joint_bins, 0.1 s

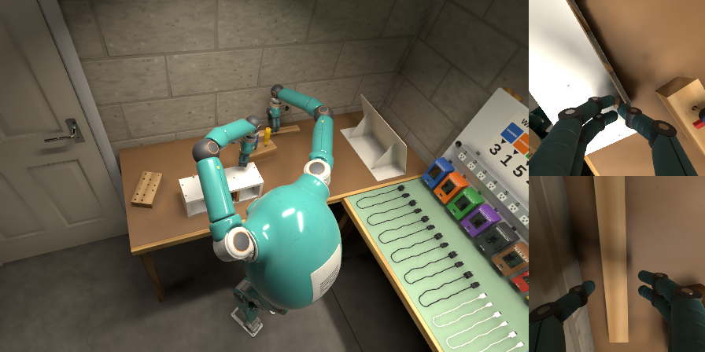R joints 102 83 -92 66 106 -80 -151, 546 -514 67, 0 -2 -100, -90 43 -1, 60, tips 0 -39 145, 12 37 147, -12 38 147. L joints 140 15 -95 78 -59 81 30, 396 -141 149, 4 11 -99, 57 -82 -7, 0, tips 0 9 146, 12 -11 148, -12 -5 146. Torso joints 432. Base. Camera -257 578 1234, 38 -52 -77, -71 -69 12

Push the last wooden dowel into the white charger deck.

128 128 128 128 128 128 128 120 128 128 128 128 128 128 128 128 128 128 128 128 128 128 128 128 17 128 129 128 128 127 128 128 127 128 128 128 128 128
